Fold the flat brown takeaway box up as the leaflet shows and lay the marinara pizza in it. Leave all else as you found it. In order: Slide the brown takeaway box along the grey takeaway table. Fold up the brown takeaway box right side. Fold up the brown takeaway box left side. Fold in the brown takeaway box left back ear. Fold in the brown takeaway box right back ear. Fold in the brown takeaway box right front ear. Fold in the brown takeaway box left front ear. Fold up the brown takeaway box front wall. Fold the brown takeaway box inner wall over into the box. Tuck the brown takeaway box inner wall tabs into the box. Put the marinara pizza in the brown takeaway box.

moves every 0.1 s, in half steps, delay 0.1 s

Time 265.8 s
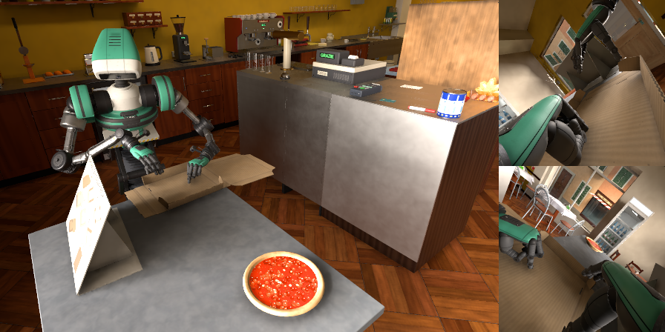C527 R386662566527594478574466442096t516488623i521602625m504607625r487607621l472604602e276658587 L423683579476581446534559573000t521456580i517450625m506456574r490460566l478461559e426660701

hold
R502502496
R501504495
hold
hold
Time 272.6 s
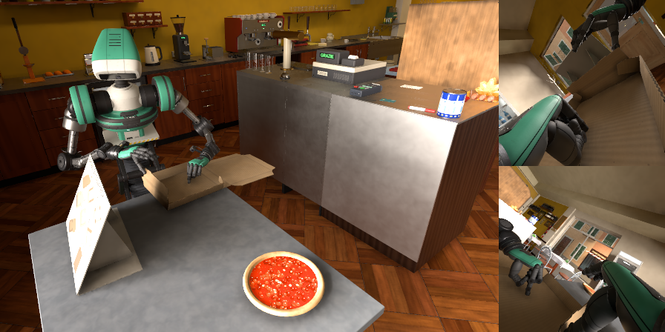C527 R382654569571567477564426480096t514489623i521604625m504607625r487607621l472604602e262671617 L423683578476581446534559573000t521456580i517450625m506456574r490460566l478461559e426660701

Re461462439
Rt505502500e468460442 Li500498500
R503502498t505501500e473460446
Re478460452
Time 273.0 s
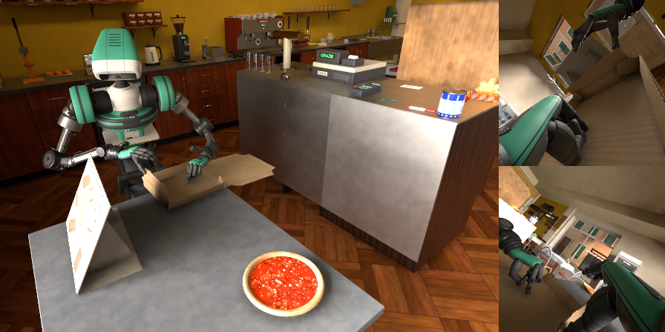C527 R382655569570567477564426480096t515490623i521604625m504607625r487607621l472604602e254663604 L423683578476581446534559573000t521456580i517450625m506456574r490460566l478461559e426660701

Re483460456
Rt505502500e485462460 Li499498500
R503502501e488462461
R494502501503508501500e488480484
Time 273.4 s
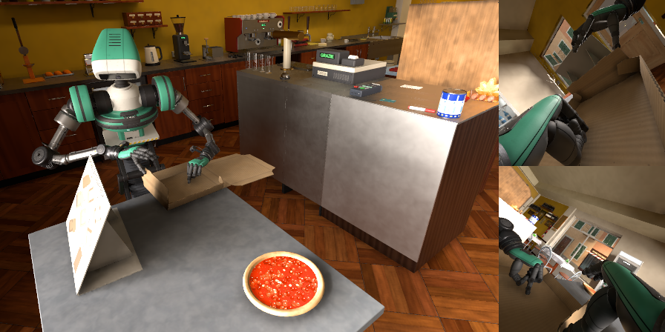C527 R382655569570567477564426480096t515490623i521604625m504607625r487607621l472604602e250655595 L423683578476581446534559573000t521456580i517450625m506456574r490460566l478461559e426660701

R477502504504522502500
R465504507504532507500t506501501 L497518490i499497500
R460504508505536509500t504501501 L493518476
R464506503507536508500 L490518464
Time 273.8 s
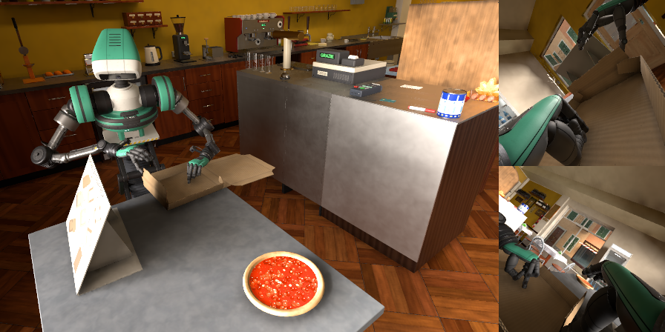C527 R377655570564570468562428469096t518492623i521604625m504607625r487607621l472604602e248655597 L423683577476581446534559573000t521456580i517453624m506456574r490460566l478461559e426660701

R469508495507538508500t500499500 L488518461i499494501
R472508489507538508500t496497499 L488518461i499495501
R476508487507538508500t495496499e530534538 L489516462
R480508486507536508500 L491510473
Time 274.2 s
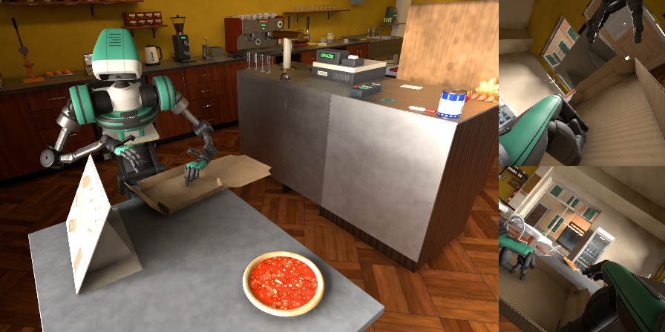C527 R370656569551574456555433450096t518490623i521604625m504607625r487607621l472604602e250663608 L421683570476581447534559574000t521456580i517450625m506456574r490460566l478461559e426661694

R482508485509536507500 L498498492i499495501
R481510484509536507500 L504480491506494499500
R482508485509536507500 L506462464512484497500
R481508488507536508500 L505446439516478495500i500499500
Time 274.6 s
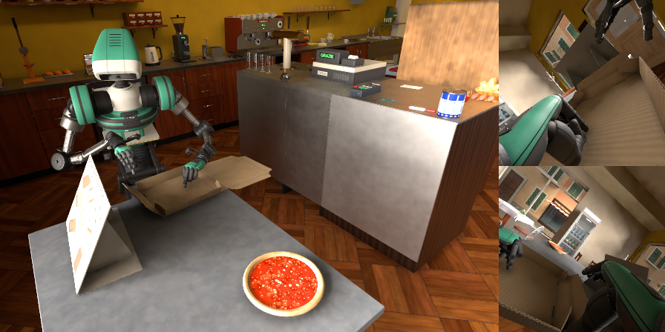C527 R365658565536578449543438434096t515488623i521604625m504607625r487607621l472604602e258669614 L421681566478583449532556576000t521456580i517449625m506456574r490460566l478461559e427661691

R480506486507536508500 L503444428517474494500i500502500
R482508485509536507500 L504444425517472494500
R483508487509536507500 L506444424517472494500i500501500
R487506489506528506500 L506444424517472494500
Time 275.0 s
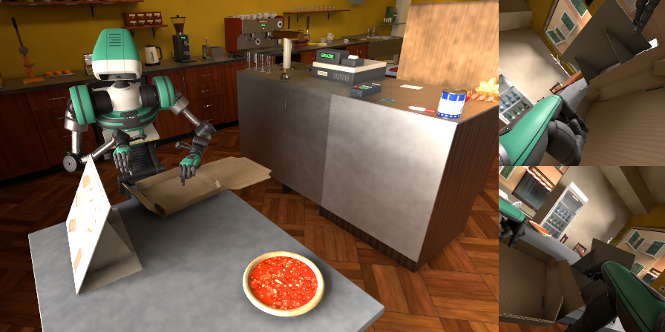C527 R361659563519583447527444422096t515488623i521604625m504607625r487607621l472604602e269674619 L422670552489589456519545587000t521456580i517452625m506456574r490460566l478461559e431657677

L506444424517472494500
R497500499501504502500 L504456441514476496500
L501476471
hold
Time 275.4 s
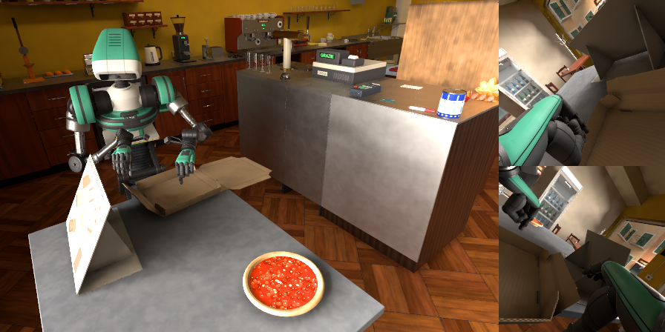C527 R359660562512584447520446418096t515488623i521604625m504607625r487607621l472604602e275675621 L424660539498594466505534594000t521456580i517453624m506456574r490460566l478461559e429652658

hold
L500500500
hold
hold
